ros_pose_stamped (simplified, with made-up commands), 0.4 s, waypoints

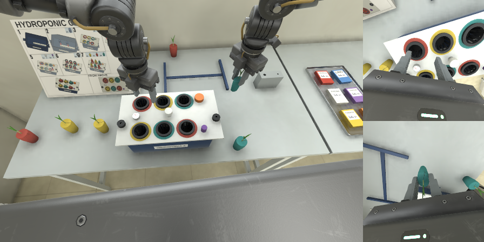R 520 -274 992, 1 0 -100, -90 -44 -1, 26. L 481 75 996, 1 0 -100, -52 -85 0, 58. Base. Camera 115 -9 1444, 49 -6 -87, -12 -99 0
right_pose: {position: {x: 0.5198, y: -0.2736, z: 0.9924}, orientation: {x: -0.849, y: 0.529, z: -0.002, w: 0.003}}
right_gripper: {position: 0.0260}
left_pose: {position: {x: 0.4807, y: 0.0748, z: 0.9960}, orientation: {x: -0.963, y: 0.271, z: -0.003, w: 0.001}}
left_gripper: {position: 0.0582}
base: {forward: 0.0000, left: 0.0000, turn_left: 0.000}

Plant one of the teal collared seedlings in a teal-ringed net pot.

right_pose: {position: {x: 0.4642, y: -0.1645, z: 1.0584}, orientation: {x: -0.849, y: 0.529, z: 0.000, w: 0.001}}
right_gripper: {position: 0.0206}
left_pose: {position: {x: 0.4709, y: 0.2189, z: 1.0055}, orientation: {x: -0.963, y: 0.271, z: -0.001, w: -0.001}}
base: {forward: -0.0001, left: 0.0000, turn_left: 0.000}
